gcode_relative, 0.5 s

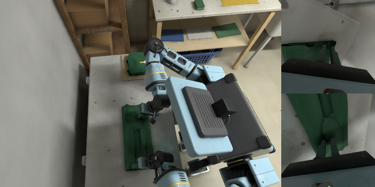R 456 -178 889, 50 -7 -86, 85 -11 51, 16. L 546 86 885, 62 -9 -78, 77 -10 63, 16. Base. Camera 524 234 1940, -8 -47 -88, -98 21 -3

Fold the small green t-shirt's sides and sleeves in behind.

T1 G91 G1 X-0.8 Y0.4 Z21.1 A2.1 B14.6 C0.3 S9.9
T2 G91 G1 X-3.4 Y0.9 Z21.3 A2.7 B17.9 C0.5 S9.6
